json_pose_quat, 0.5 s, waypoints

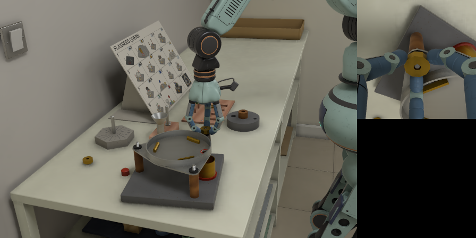R 412 314 121, 0 1 -100, -15 99 1, 28, tips 0 -21 146, 20 11 146, -19 11 147. Base. Camera 88 1356 647, 33 -85 -41, -94 -34 -5
{"arm": {"position": [0.412, 0.314, 0.121], "rotation": [0.001, -0.073, 0.997, 0.003], "gripper": 0.028, "thumb": [0.000, -0.021, 0.146], "index": [0.020, 0.011, 0.146], "middle": [-0.019, 0.011, 0.147]}, "base": [0.000, 0.000, 0.000]}

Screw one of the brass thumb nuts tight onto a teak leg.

{"arm": {"position": [0.412, 0.315, 0.118], "rotation": [0.000, 0.211, 0.978, 0.000], "gripper": 0.009, "thumb": [0.000, 0.000, 0.134], "index": [-0.008, -0.003, 0.129], "middle": [0.007, -0.006, 0.129]}}
